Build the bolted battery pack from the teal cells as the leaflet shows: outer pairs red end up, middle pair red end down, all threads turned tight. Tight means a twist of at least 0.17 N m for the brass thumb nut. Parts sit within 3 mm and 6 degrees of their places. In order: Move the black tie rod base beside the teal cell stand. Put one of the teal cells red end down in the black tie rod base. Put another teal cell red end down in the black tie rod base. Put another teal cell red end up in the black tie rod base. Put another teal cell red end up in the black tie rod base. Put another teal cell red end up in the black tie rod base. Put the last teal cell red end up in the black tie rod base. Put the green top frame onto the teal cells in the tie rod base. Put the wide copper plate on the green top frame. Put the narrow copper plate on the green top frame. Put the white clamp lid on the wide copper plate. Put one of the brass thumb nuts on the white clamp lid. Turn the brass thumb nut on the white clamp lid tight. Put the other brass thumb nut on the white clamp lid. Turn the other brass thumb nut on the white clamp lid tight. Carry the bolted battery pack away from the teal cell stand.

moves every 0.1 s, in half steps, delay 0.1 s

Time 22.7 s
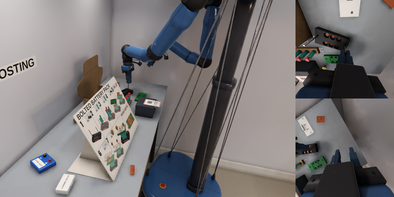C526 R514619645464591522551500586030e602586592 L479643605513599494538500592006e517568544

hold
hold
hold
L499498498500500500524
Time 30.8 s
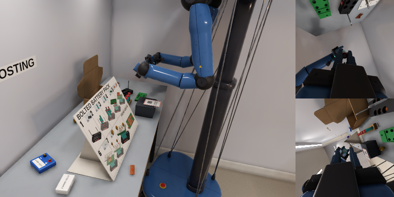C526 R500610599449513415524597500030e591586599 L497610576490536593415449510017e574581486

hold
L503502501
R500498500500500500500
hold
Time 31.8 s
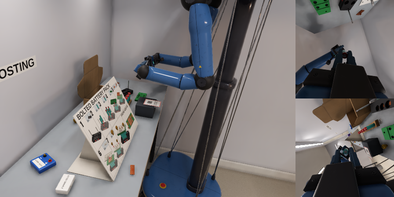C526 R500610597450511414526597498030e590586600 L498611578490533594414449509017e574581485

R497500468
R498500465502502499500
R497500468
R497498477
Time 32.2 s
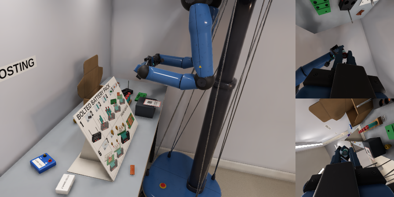C526 R499610590450512414526596498030e593586597 L498611578490533594414449509017e574581485

R499498485
R501500493
hold
hold
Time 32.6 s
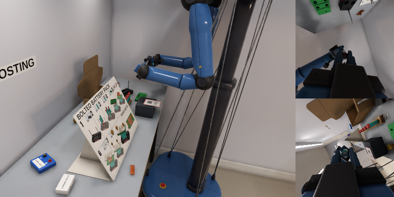C526 R499610587450512414526597498030e595586596 L498611578490533594414449509017e574581485

R500500500500500500482
hold
hold
hold
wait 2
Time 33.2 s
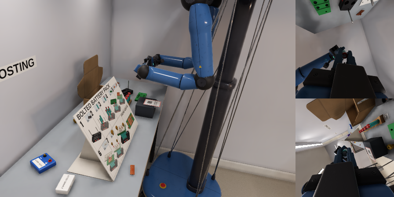C526 R499610587450512414526597498017e595586596 L498611578490533594414449509017e574581485

hold
hold
L500498500502500499510
L500498500502500499509
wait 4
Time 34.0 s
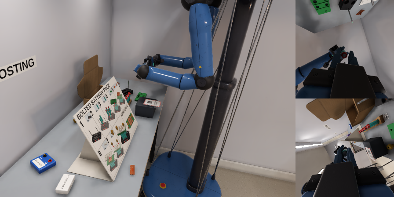C526 R499610587450512415526596498017e595586596 L498610578490532594414449508026e574581486

L500500496
R500498504 L498500487
R499498507501500502500 L497500477499500503500
R498500510 L496502466497498504500
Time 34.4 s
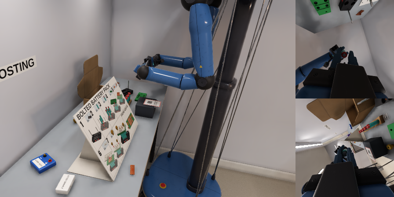C526 R499610588450512415526597498017e595586596 L498610576490532594414449508026e575581486

R495504512509504504500 L493506459492498511500
R490510512521508510500 L488510454487498522500
R482516509531512513500 L485514456479496535500
R472520507542514517500 L481520462472494543500
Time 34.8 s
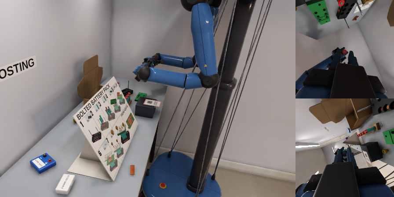C526 R497612590445518418521597508017e595586596 L496612566484538591421440511026e580580489

R467522505549514518500 L479522466466496548500
R465524506555514517500 L479524466460500549500
R463526507558512513500 L480526465456502546500
R465526506558510509500 L479526463454504543500
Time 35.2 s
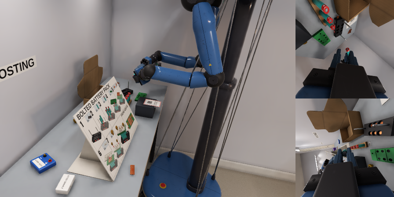C526 R489617591434539436511590543017e599586594 L491617559466553578446421530026e585577486

R466526508558508505500 L479526462453506539500
R464528509560504499500 L479526462449508537500
R464528509560500495500 L479528459445512529500
R462526510560496490500 L480528456443516524500
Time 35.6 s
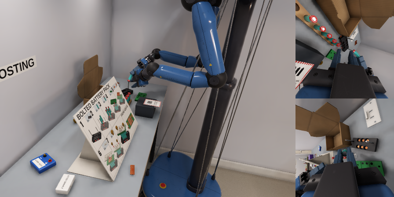C526 R483622593430558458511566574017e600586595 L488623551454565561469424558026e586576481

R464528509556492483500 L480528456443520520500
R464530509553490476500 L480528456442522513500
R467532510549488473500 L482530455443524506500
R470534508542486472500 L482530455445528501500
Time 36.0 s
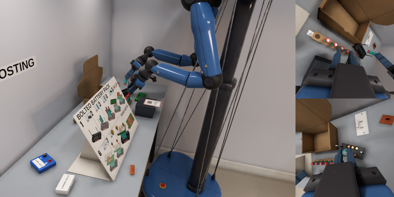C526 R473629594442580487510523597017e589586597 L483629541451581533492458591026e581578480

R476532505530488476500 L485528456449530496500
R484530504520490481500 L487524460455528491500
R492526502512494487500 L491520469466524490500
R498518501 L495512480479516493500
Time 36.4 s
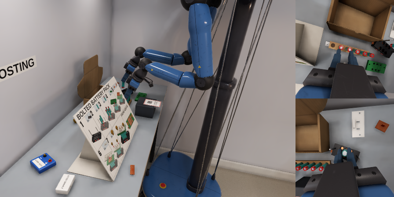C526 R469637595456590501503501600017e575584596 L480635531460591512513493599026e574581484

R502510499 L498506487489508496500
L500502496496504497500
hold
R500500500
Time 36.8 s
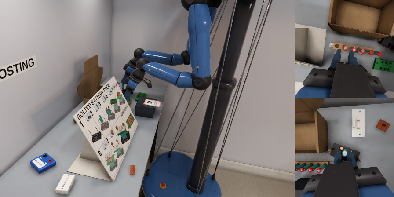C526 R469639595457591501503500600017e573584596 L479637529463593507519500598026e571582487

hold
hold
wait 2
R500500500
R500504500
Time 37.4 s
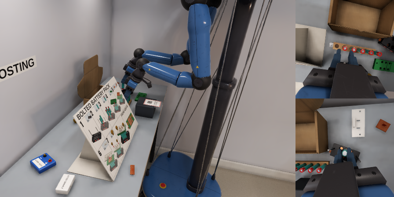C526 R468639595457590501503500600017e573584596 L479637529463593507519500598026e571582487

R498506501
R498508501502500499500
R498510501
R498510501
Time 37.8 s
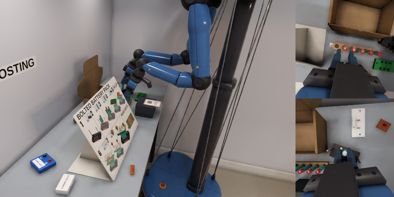C526 R468641596458591502503499600017e573584596 L479637529463593507519500598026e571582487

R500510500
R500510500
R500510500
R500510500
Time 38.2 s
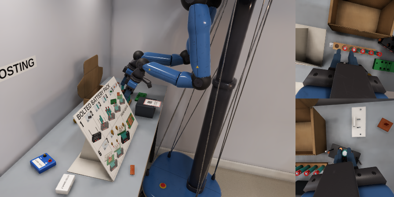C526 R468643596458591502503499600017e572584596 L479637529463593507519500598026e571582487

R500512500
R500510500
hold
R500502500
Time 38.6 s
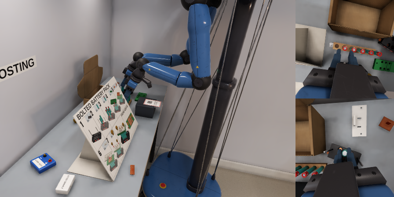C526 R468645596458591502503499600017e572584596 L479637529463593507519500598026e571582487

hold
hold
L496508502
L493518504
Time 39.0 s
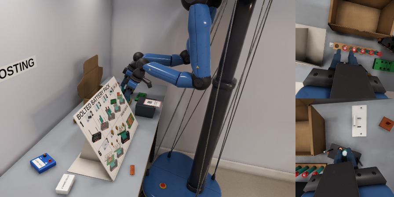C526 R468645596458591502503499600017e572583596 L479637529463593507519500598026e571582487

L490528503
L486536503
L487536504
L488530504
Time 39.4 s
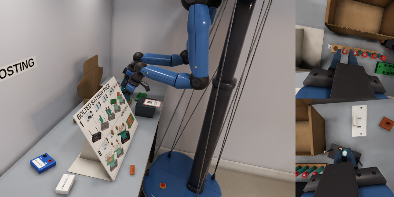C526 R468645596458591502503499600017e572584596 L477644530463593507519500598026e569583488

L492520502
L496512500
hold
L500502500
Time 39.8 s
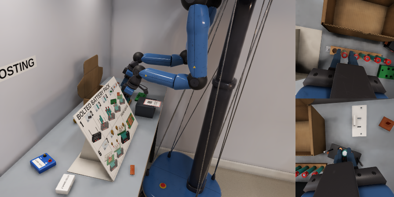C526 R468645596458591502503499600017e572583596 L475648530463593507519500598026e567584489

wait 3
R500502500500500500510 L500500500500500500487
R500502500500500500509
hold
hold
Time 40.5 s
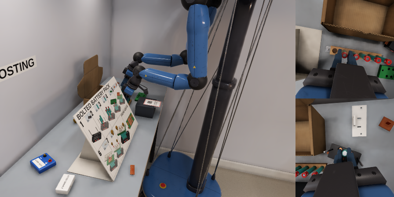C526 R468645596458591502503499600019e572584596 L475648530463593507519500598018e567584489

hold
hold
R500496500 L500494500498500501495
R500490500 L500484500
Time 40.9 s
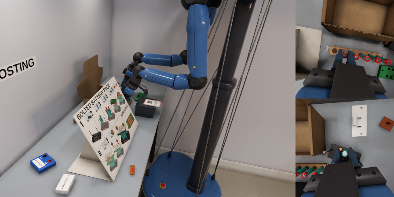C526 R468645596458591502503499600026e572584596 L475648530463593507519500598017e567584489

R500478500 L500466500
R500466500 L501446502503500501500
R504458503500500504500 L500424509505500502500
R506456508497502513500 L498404519507500505500
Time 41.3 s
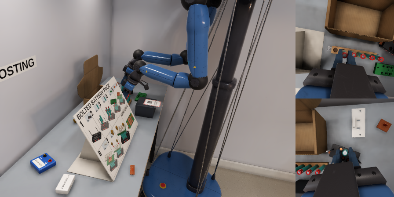C526 R468640596457590502503499600026e573584596 L475639531463592508519499598017e568583489

R513460516493504521500 L497396539515500508500
R519464524489504532500 L498398564530500510500
R523470529485504541500 L500410585543502510500
R526472530480504546500 L502426602553504507500
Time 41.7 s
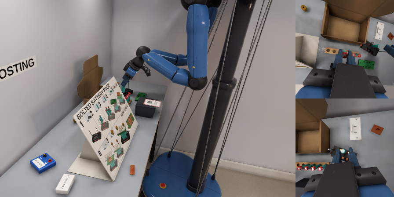C526 R471631600441581498505507600026e583586597 L474617541457587523519484597017e567584488

R528472529476504546500 L503444610558506500500
R528472529474502546500 L505458609560510490500
R528472529472500543500 L505472600557512480500
R527474527470498539500 L504482589552514474500
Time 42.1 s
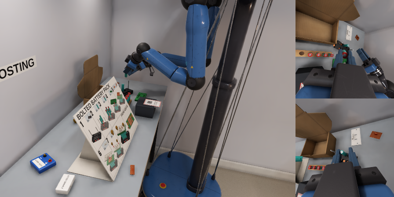C526 R476626605420558487502524597026e601586595 L475606562459573555523450584017e564584489

R526476525471496537500 L505488582547516470500
R527476527469496536500 L509492581544518462500
R527470527467494537500 L510496578539520456500
R530468525464490536500 L511504575534522452500
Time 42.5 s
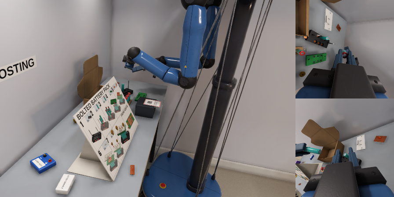C526 R483620612407526474489548587026e606585591 L477603583486552584513417554017e556586495

R531468527462488537500 L512510572530526447500
R531470527462486535500 L512518568522528445500
R531470527462484532500 L510524564515530445500
R529472526465484529500 L510524555511528450500
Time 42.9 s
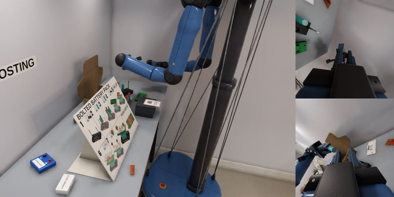C526 R490614617407497464470563572026e601586591 L479605597516535592490408537017e540586504

R526478521470486521500 L509522545508522458500
R518486513479490515500 L506518530504516471500
R513490507487494511500 L504510516501510484500
L503504505501504493500
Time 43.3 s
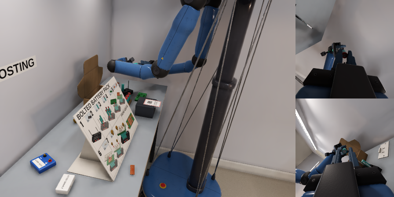C526 R495609623414471459452570552026e595586596 L481610608542519589467412535017e524582514

hold
hold
hold
hold
hold
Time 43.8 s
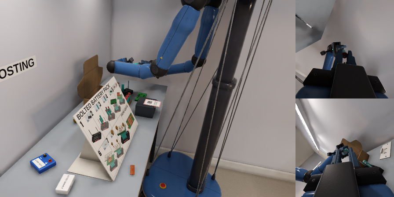C526 R496609622414470458450570551026e594586597 L481610608543518588465413535017e522581515

hold
R497500495500500500504
R490500489
R482500482499500498500
R477498476
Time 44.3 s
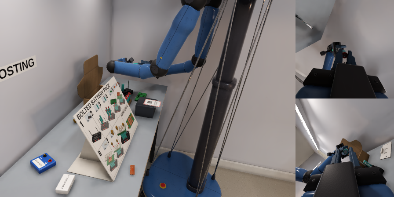C526 R495609621414470458450570551030e594586597 L481610608543518588465413535017e522581515

R476500474
R478500478
R485498483
R490500489
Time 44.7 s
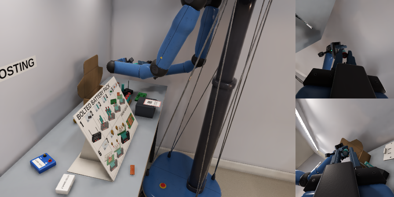C526 R489609616414470458451571551030e594586597 L481610608543518588465413535017e522581515

hold
hold
R500498500
hold
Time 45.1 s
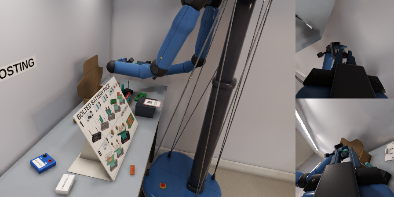C526 R488609615414470458451571551030e593586597 L481610608543518588465413535017e522581515

R500500500502500499483
hold
hold
hold
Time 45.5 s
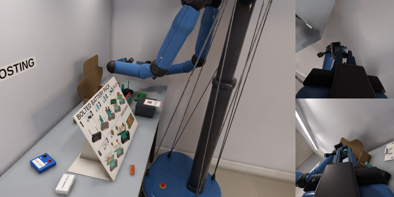C526 R488609615414471458451571551018e594586597 L481610608543518588465413535017e522581515

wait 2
R502498499498500501495
hold
L500498500500500500500
hold
L500500500
L500500500500500500510
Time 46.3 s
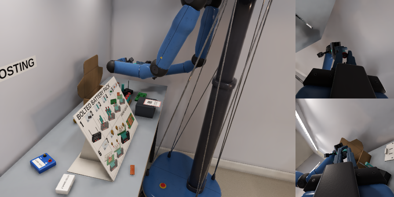C526 R488609615414471458451571551017e594586597 L481610608543518588465413535017e522581515

L500500500500500500509
hold
hold
hold
hold
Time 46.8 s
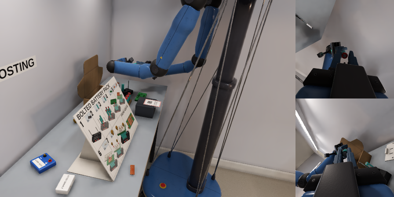C526 R488609615414470458451571551017e594586597 L481610608543518588465413535026e522581515

hold
R501500502 L495500494
R504500503502500499500 L489500487
R506500504504502498500 L479500477499498503500
R509504500505504497500 L473502469499494507500
R512510487513506489500 L476508461498488519500
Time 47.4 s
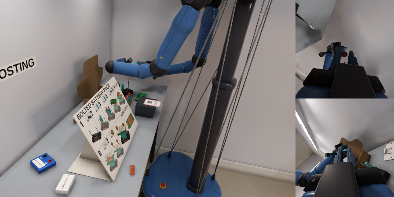C526 R489609616414472458452571552017e594586597 L479610605543519588466413535026e521581515

R513516473522510482500 L481514453496484531500
R512524461534514474500 L488520450492478542500
R508530453541516466500 L496522448489472550500
R502534454546514462500 L500524446482470554500
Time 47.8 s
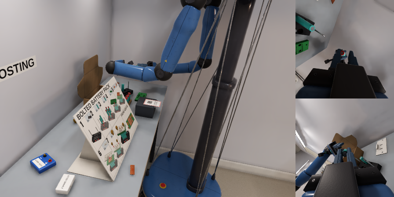C526 R491613610408490462465566567017e604586590 L474613596526530592481408536026e530584508

R497534459543512461500 L502524445477472552500
R491528469536510464500 L501522453477478543500
R488524477530506470500 L500520460477484534500
R488524481526504471500 L498520461477486529500
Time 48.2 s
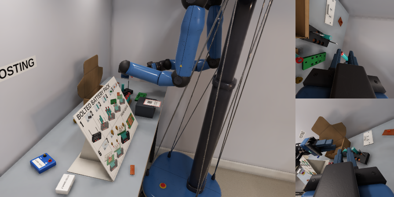C526 R491620601407527473489548587017e616583588 L475618584493548587507413549026e550586498

R488524481526504471500 L499520458476486528500
R486522480525502470500 L503520456470488526500
R486522480524500468500 L504520453468488525500
R479528481527500460500 L505524442461488524500
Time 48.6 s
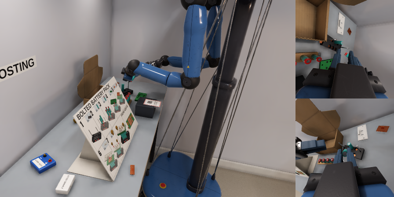C526 R488625597415550483499531595017e615584593 L475623575473561574519428566026e560585492

R469532482529498450500 L508530427450488521500
R462536486527496446500 L511534414443490515500
R461536488522494451500 L512538407438492506500
R465534493516494461500 L514536408440494496500
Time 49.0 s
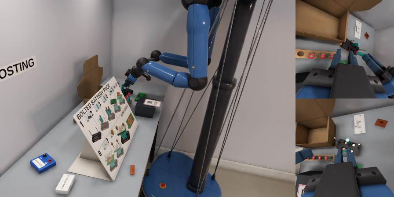C526 R482632592438578495504510599017e598586597 L477629559458578547522459588026e567583486

R474530497510496470500 L515532414446496491500
R487524497504498482500 L515524432461498488500
R497518499 L513516455474500488500
R501510502 L510510475485500492500
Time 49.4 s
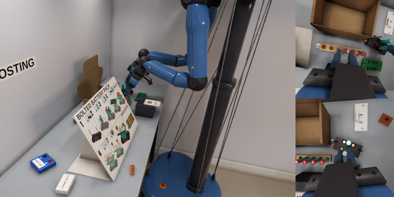C526 R475638591456590500502500600017e580585596 L479635543460590515518492598026e566583485

R501504502 L504504491493500495500
hold
L500500500
hold
